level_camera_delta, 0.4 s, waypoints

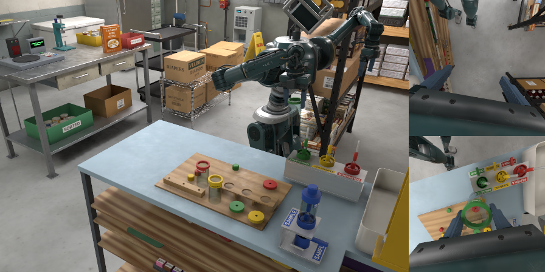R 366 516 1257, 11 99 -2, 81 -10 -57, 57. L 828 510 1689, 0 100 0, 72 0 69, 110. Base. Camera 861, 1 47 88, 100 -1 0

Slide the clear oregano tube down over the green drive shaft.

R562517497505535503497 B500500500
